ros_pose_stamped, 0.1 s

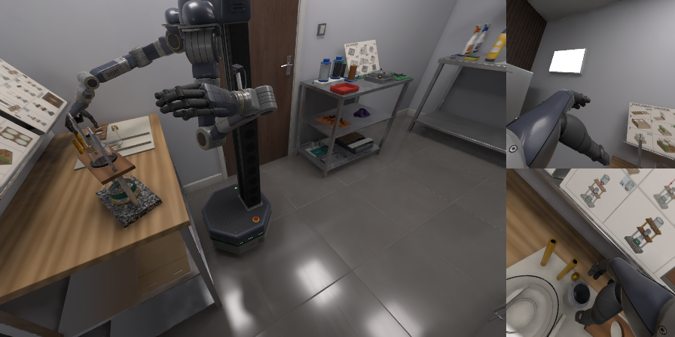R 644 -243 971, 0 0 -100, 99 17 0, 73, tips 15 3 125, 24 91 126, 7 91 125, -10 40 66, -21 40 59. L 240 475 1221, 92 -28 -26, -38 -63 -68, 96, tips 15 12 123, 21 -106 124, 4 -106 125, -13 -107 122, -28 -104 102. Base. Camera 272 955 1385, -32 -71 -62, -89 45 -5
right_pose: {position: {x: 0.6437, y: -0.2429, z: 0.9713}, orientation: {x: -0.646, y: -0.763, z: -0.001, w: 0.002}}
right_gripper: {position: 0.0732}
right_thumb: {thumb_x: 0.0152, thumb_y: 0.0027, thumb_z: 0.1247}
right_index: {index_x: 0.0236, index_y: 0.0911, index_z: 0.1258}
right_middle: {middle_x: 0.0068, middle_y: 0.0906, middle_z: 0.1254}
right_ring: {ring_x: -0.0096, ring_y: 0.0402, ring_z: 0.0656}
right_little: {little_x: -0.0211, little_y: 0.0395, little_z: 0.0593}
left_pose: {position: {x: 0.2404, y: 0.4751, z: 1.2210}, orientation: {x: -0.683, y: 0.406, z: -0.589, w: 0.145}}
left_gripper: {position: 0.0960}
left_thumb: {thumb_x: 0.0150, thumb_y: 0.0120, thumb_z: 0.1231}
left_index: {index_x: 0.0211, index_y: -0.1056, index_z: 0.1242}
left_middle: {middle_x: 0.0040, middle_y: -0.1062, middle_z: 0.1253}
left_ring: {ring_x: -0.0126, ring_y: -0.1069, ring_z: 0.1215}
left_little: {little_x: -0.0281, little_y: -0.1044, little_z: 0.1022}
base: {forward: 0.0000, left: 0.0000, turn_left: 0.000}

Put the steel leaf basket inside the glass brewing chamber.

right_pose: {position: {x: 0.6479, y: -0.2458, z: 0.9595}, orientation: {x: -0.647, y: -0.763, z: -0.003, w: -0.001}}
right_gripper: {position: 0.0731}
right_thumb: {thumb_x: 0.0152, thumb_y: 0.0029, thumb_z: 0.1247}
right_index: {index_x: 0.0235, index_y: 0.0916, index_z: 0.1257}
right_middle: {middle_x: 0.0068, middle_y: 0.0905, middle_z: 0.1254}
right_ring: {ring_x: -0.0097, ring_y: 0.0401, ring_z: 0.0652}
right_little: {little_x: -0.0209, little_y: 0.0395, little_z: 0.0594}
left_pose: {position: {x: 0.2400, y: 0.4754, z: 1.2210}, orientation: {x: -0.683, y: 0.406, z: -0.590, w: 0.145}}
base: {forward: 0.0000, left: -0.0001, turn_left: 0.000}
